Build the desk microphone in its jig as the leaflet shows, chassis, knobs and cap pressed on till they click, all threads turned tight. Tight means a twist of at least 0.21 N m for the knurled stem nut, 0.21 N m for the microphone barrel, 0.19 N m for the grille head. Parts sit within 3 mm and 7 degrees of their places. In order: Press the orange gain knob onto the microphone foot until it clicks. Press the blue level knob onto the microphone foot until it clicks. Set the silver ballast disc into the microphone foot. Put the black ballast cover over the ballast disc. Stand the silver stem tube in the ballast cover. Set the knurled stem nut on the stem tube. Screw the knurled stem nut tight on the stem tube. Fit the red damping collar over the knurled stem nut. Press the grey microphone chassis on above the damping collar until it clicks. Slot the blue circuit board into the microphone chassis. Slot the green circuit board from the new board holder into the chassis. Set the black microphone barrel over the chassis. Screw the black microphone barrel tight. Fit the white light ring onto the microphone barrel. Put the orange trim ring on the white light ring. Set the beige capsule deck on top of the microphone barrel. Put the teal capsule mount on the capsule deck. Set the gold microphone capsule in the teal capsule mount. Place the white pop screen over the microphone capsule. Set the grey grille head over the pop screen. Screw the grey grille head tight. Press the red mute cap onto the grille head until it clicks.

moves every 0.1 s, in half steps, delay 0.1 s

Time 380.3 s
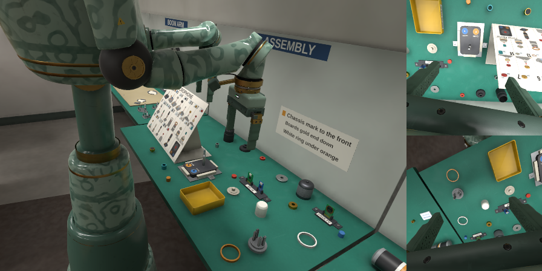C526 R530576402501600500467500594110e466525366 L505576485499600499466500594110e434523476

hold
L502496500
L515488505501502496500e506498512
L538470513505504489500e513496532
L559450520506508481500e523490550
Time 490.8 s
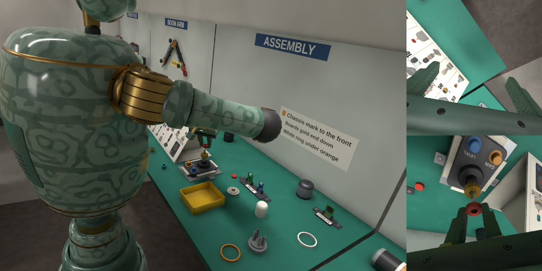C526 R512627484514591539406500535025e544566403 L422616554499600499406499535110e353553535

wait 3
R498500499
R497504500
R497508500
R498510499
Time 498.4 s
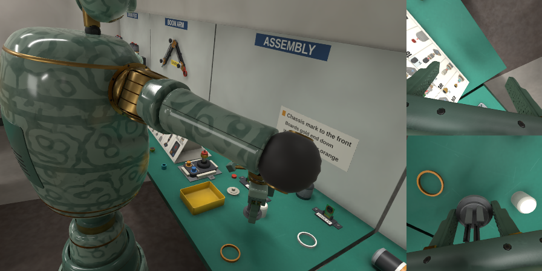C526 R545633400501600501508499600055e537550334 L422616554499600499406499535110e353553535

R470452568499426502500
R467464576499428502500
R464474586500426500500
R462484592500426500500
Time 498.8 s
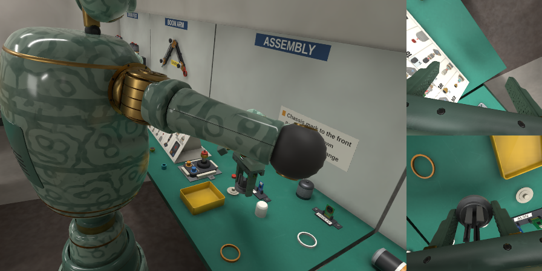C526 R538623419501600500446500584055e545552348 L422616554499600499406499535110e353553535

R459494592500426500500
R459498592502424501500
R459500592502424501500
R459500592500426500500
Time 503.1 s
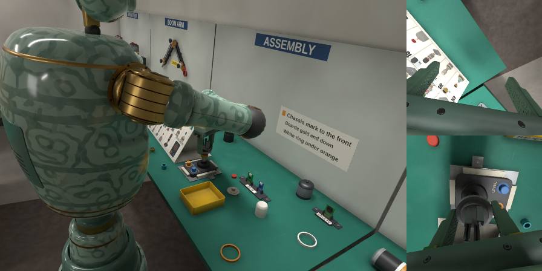C526 R512633483501600501433501426055e537570416 L422616554499600499406499535110e353553535

R501516498
R501520498
R500524497
R501528498
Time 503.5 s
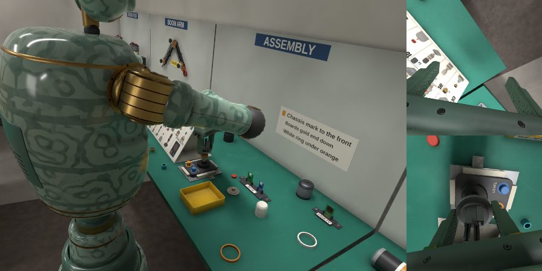C526 R512633483501600501433502426055e537570416 L422616554499600500406499535110e353553535

R503500500
hold
hold
R500500500
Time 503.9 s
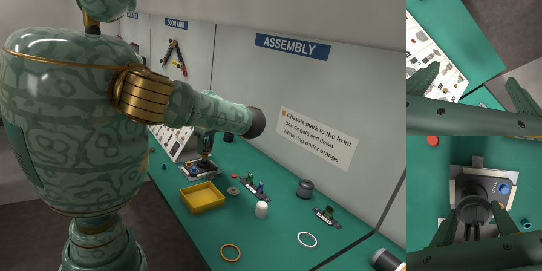C526 R512633484500600501433501426055e538570416 L422616554499600499406499535110e353553535

hold
hold
R501500498500500500519
hold
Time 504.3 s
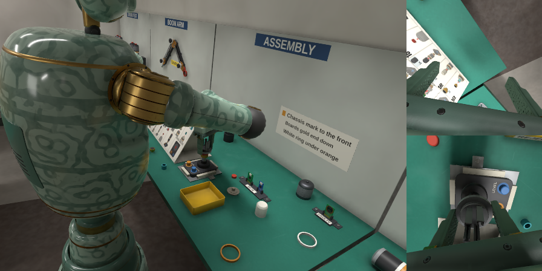C526 R512633483501600501433501426062e538570416 L422616554499600499406499535110e353553535

hold
hold
R498486499
R498464499
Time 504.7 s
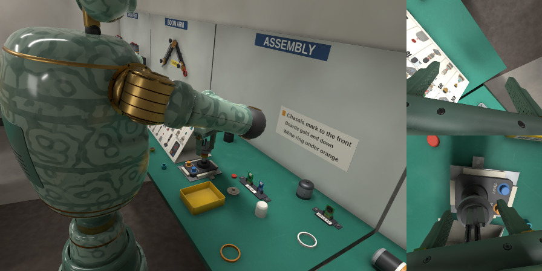C526 R512633483501600501433501426074e538570416 L422616554499600499406499535110e353553535

R500442500
R500424500
R506420495499506502500
R518428486499516502500
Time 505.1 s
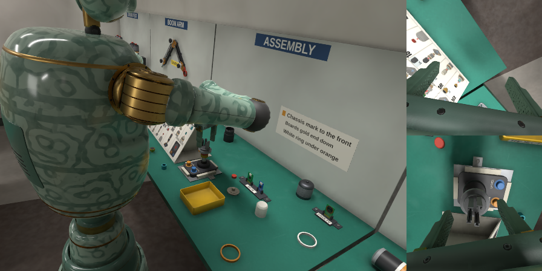C526 R512620483501600501433501426074e541560416 L422616554499600499406499535110e353553535

R541452473500534500466
R570484455500556500500
R588504444499572502500
R595508439499578502500
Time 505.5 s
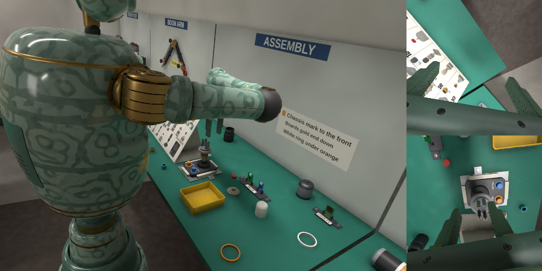C526 R526612474500600501409501459040e547554404 L422616554499600499406499535110e353553535

R595504439500578500500
R595500439498578499500
R589512443498576499500
R582532449500572500500
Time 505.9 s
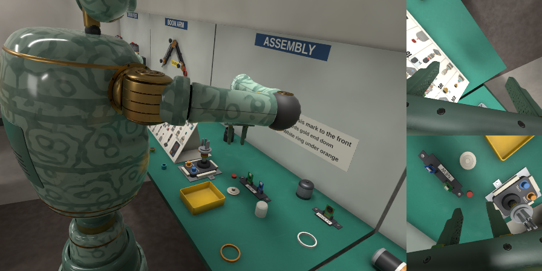C526 R544613462500600501400500510040e551551388 L422616554499600499406499535110e353553535

R571552454500572500500
R560562461500574500500
R550568468500572500500
R545570471498568499500
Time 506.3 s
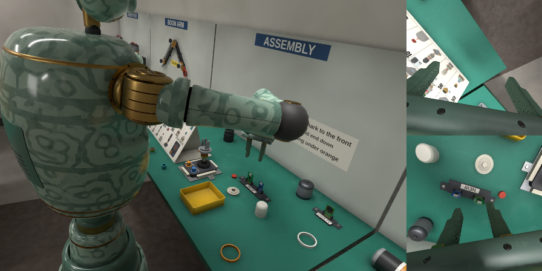C526 R559625453500600501421499562040e551556381 L422616554499600499406499535110e353553535

R538562476500556497500
R526546482501540498500
R514526488500524500500
hold
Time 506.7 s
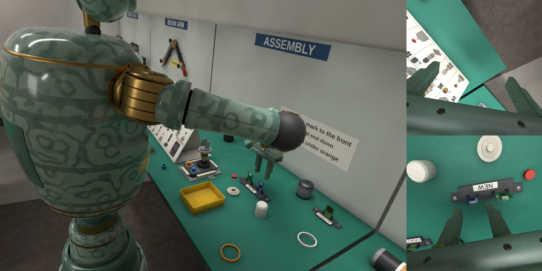C526 R566637448500600500450500587040e550560380 L422616554499600499406499535110e353553535

R500500500
R499500502501500498500
R500500500
hold
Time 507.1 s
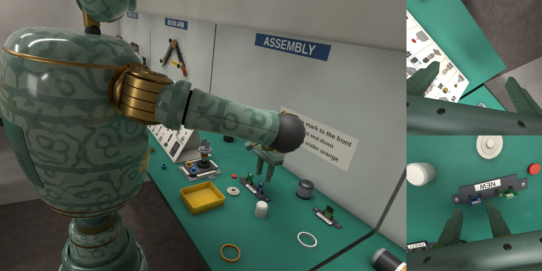C526 R567638448501600501452500588040e550561380 L422616554499600499406499535110e353553535

R500508500500498500500
R499524502
R498534503500498500500
R499536502
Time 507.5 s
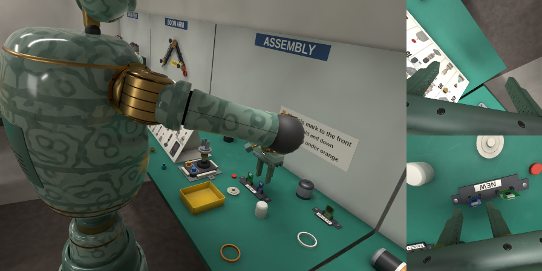C526 R567642448500600500451500587040e549563382 L422616554499600499406499535110e353553535

R498526499
hold
R500500500500500500477
hold
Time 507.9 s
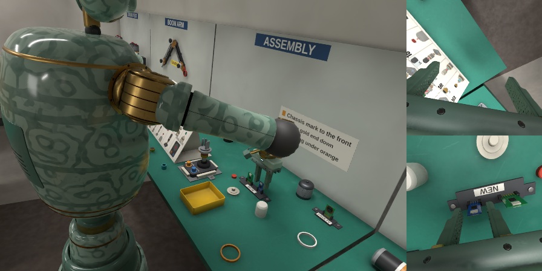C526 R567646448500600500451500587035e549565382 L422616554499600499406499535110e353553535

hold
hold
R500486500
R500466500
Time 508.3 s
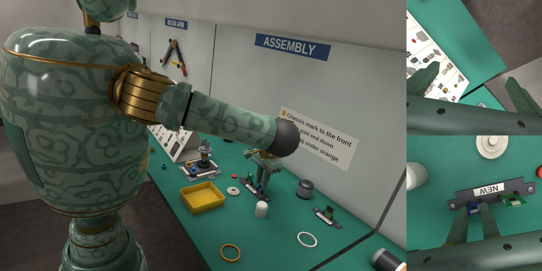C526 R567645448500600500451500587021e549564382 L422616554499600499406499535110e353553535

R497448500
R492440504
R483430509
R471416518
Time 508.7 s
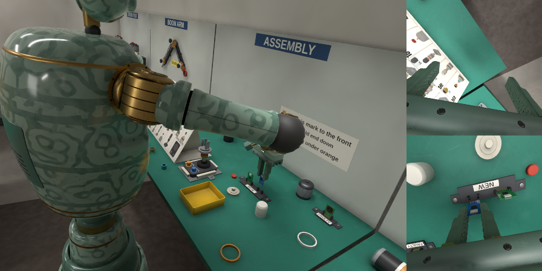C526 R565632449501600501451500587021e550558380 L422616554499600499406499535110e353553535

R461404525
R455398529
R446404534
R434414543
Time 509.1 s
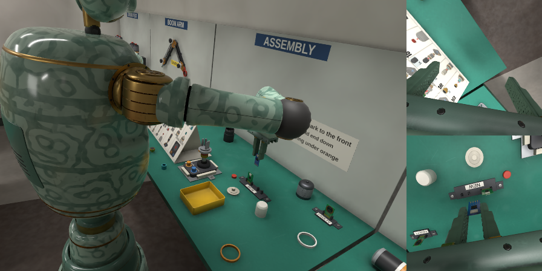C526 R557613455501600501451500587021e551548383 L422616554499600499406499535110e353553535

R421440550
R409472559
R403494564
R401504563
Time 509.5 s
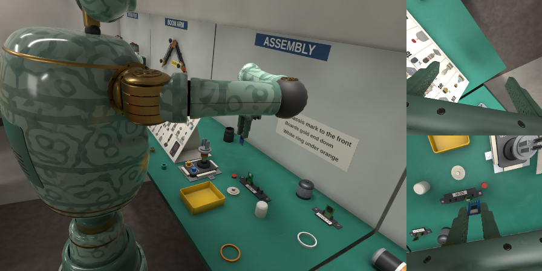C526 R536603469501600500451500587021e549542398 L422616554499600499406499535110e353553535

R402510561
R411516557
R426520547
R446516534
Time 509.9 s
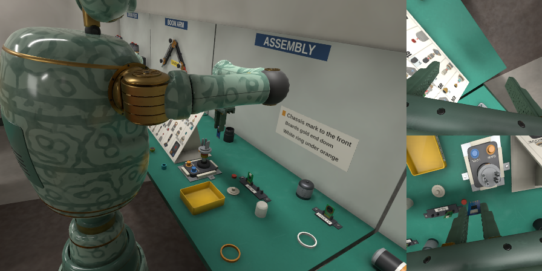C526 R517606481500600500451500587021e543542414 L422616554499600499406499535110e353553535

R467510520
hold
hold
hold
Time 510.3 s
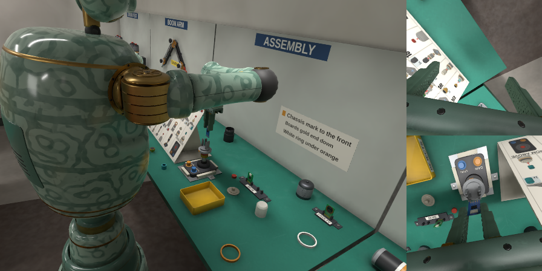C526 R513608484500600500451500587021e541543418 L422616554499600499406499535110e353553535

hold
R500502500500502500500
R500506500500504500500
R500508500
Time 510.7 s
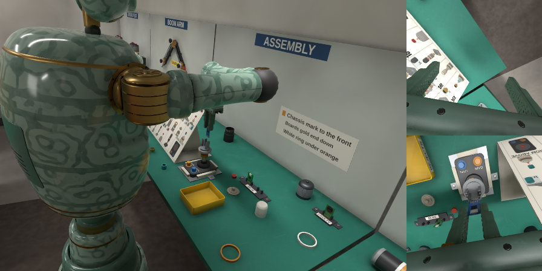C526 R513608484500600500452500588021e541544418 L422616554499600499406499535110e353553535

R500508500
R500508500
R500510500
R498510499
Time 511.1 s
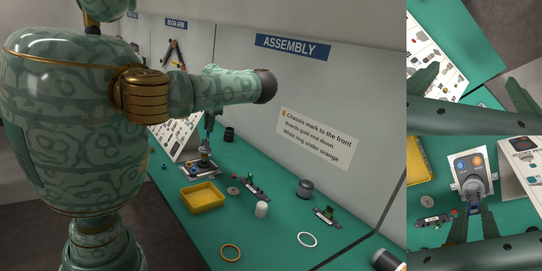C526 R513610484500600500452500588021e541545418 L422616554499600499406499535110e353553535

R498510499
R498510499
R500510500
R501508498
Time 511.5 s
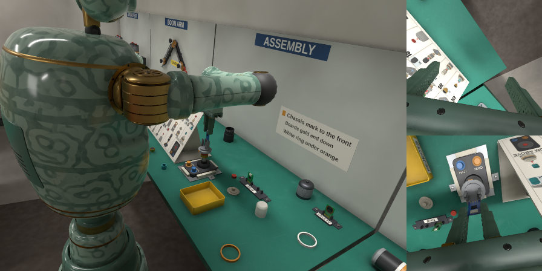C526 R513613484500600500452500588021e541547418 L422616554499600499406499535110e353553535

R500508497
R498510499
R500510500
R500510500
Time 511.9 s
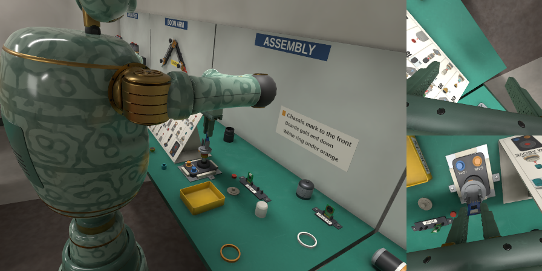C526 R513615484500600500452500588021e541548418 L422616554499600499406499535110e353553535

R498510499
R498508499
R500508500
R500510500
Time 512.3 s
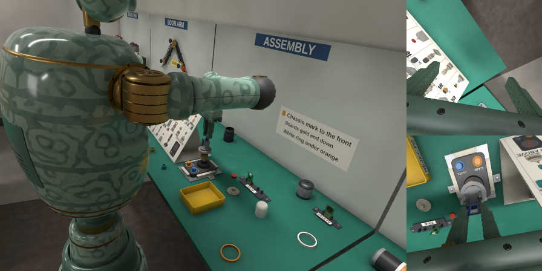C526 R513617484500600500452500588021e541549419 L422616554499600499406499535110e353553535

R500510500
R500508500
R498508499
R498508499
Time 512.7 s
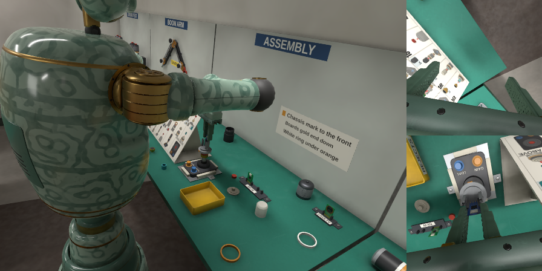C526 R513619484500600500452500588021e541551419 L422616554499600499406499535110e353553535

hold
hold
R500502500
R500500500500500500519
hold
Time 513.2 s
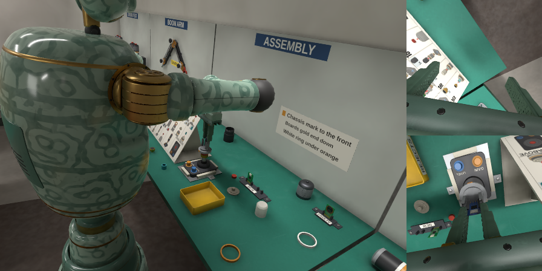C526 R513620484500600500452500588029e541551419 L422616554499600499406499535110e353553535

hold
hold
R500494497
R500476497
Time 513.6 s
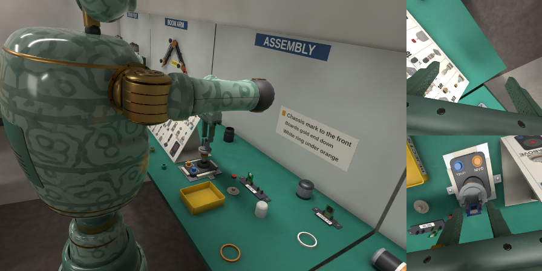C526 R513619484500600500452500588040e541551419 L422616554499600499406499535110e353553535

R504456498
R513444493
R529446485500500500508
R560472471
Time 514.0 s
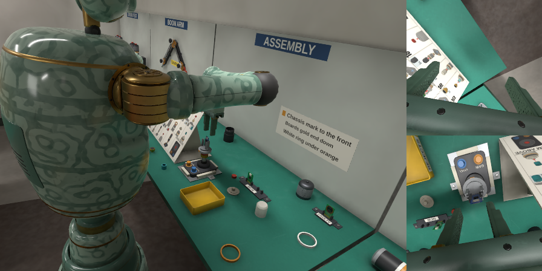C526 R518608482501600501452499588048e543544415 L422616554499600499406500535110e353553535

R584500459
R595508452
R597506453500498500500
R593520455
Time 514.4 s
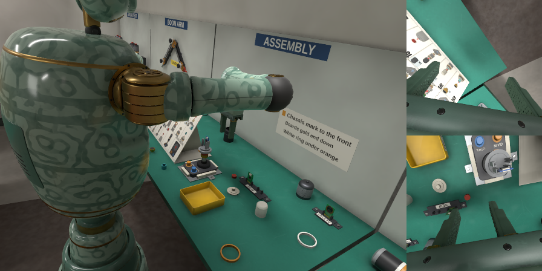C526 R536609473500600501452499588048e548545401 L422616554499600499406499535110e353553535

R584540459500500500500
R570564465
R555584474
R543588480
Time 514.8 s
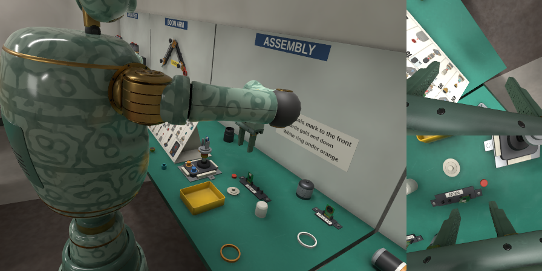C526 R552623465499600501452499587048e550554394 L422616554499600499406499535110e353553535

R536580482
R525562487501498498500
R516542492
R508520496
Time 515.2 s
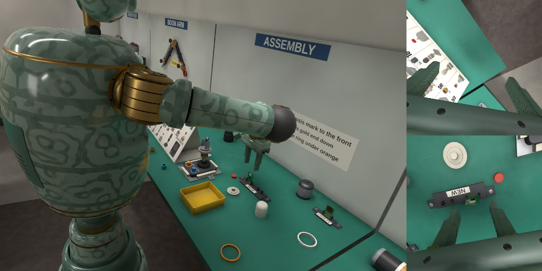C526 R558637462500600501451499587048e549561393 L422616554499600499406499535110e353553535

R501506498
hold
hold
hold
hold
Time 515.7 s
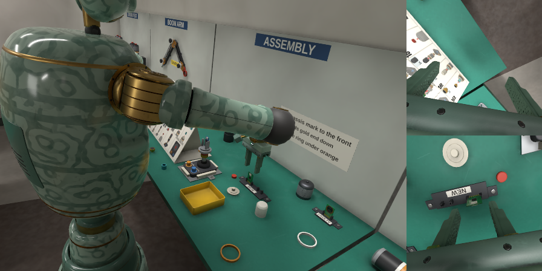C526 R559638462500600501451499587048e548562393 L422616554499600499406499535110e353553535

hold
R497498500
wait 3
R501516498
R501534498497500500500
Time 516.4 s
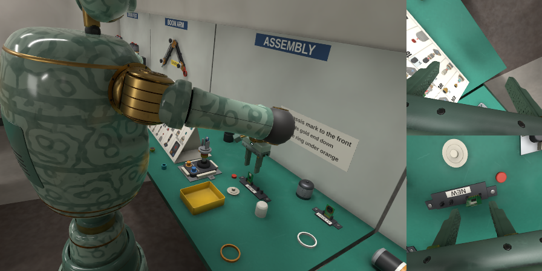C526 R558638462500600501451499587048e548563393 L422616554499600499406499535110e353553535

R500538500
R500532500
R501518498
R498506499
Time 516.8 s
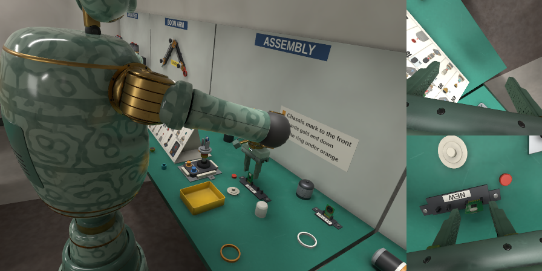C526 R559645462500600500451500587048e547566395 L422616554499600499406499535110e353553535

hold
hold
R500498500500500500476
hold
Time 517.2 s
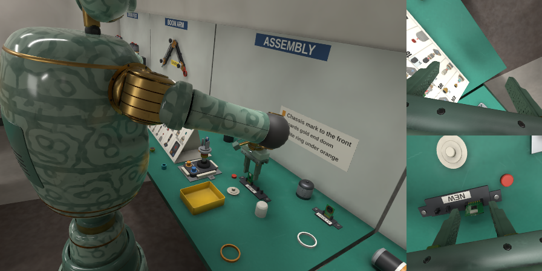C526 R559646462500600500451500587037e547566395 L422616554499600499406499535110e353553535

hold
hold
R500496500
R500480500
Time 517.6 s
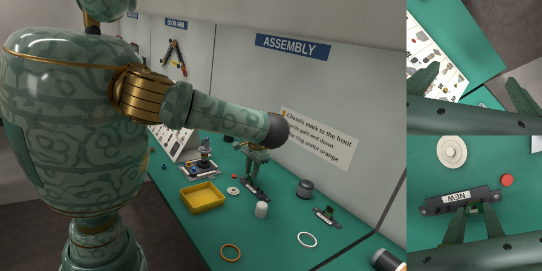C526 R559645462500600500451500587029e547566395 L422616554499600499406499535110e353553535

R498460499
R497446500
R493440502
R484430505500500500500
